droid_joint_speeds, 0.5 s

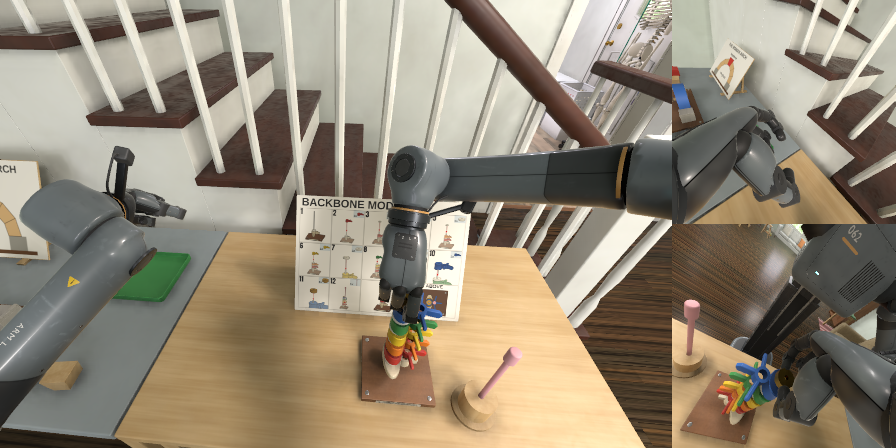R joints 100 55 -108 90 -39 87 52, 439 -94 1005, 0 0 -100, -97 22 0, 10, tips 15 27 108, 25 62 108, 6 45 64, -14 42 57. L joints 5 53 0 130 22 -79 115, 584 353 1083, 66 -39 -64, -42 -90 11, 26, tips 17 -17 108, 27 -76 110, 6 -44 75, -13 -41 66. Torso joints 658. Base. Head 3 39. Camera 138 4 1423, 77 4 -63, 5 -100 0

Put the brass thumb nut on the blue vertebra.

[0.02, 0.51, -0.14, 0.44, 0.21, -0.91, 1.09, 1.00, 0.002, 0.002, -0.002, 0.000, 0.000, 0.000, 0.000, 0.000, 0.000, 0.000, 0.000, 0.000, 0.01, 0.00, 0.00, -0.01, 0.00, 0.00, 0.00, 0.72, 0.000, 0.000, 0.000, 0.000, 0.000, 0.000, 0.000, 0.000, 0.000, 0.000, 0.000, 0.000, -0.002, 0.000, 0.000, 0.000, 0.00, 0.00]
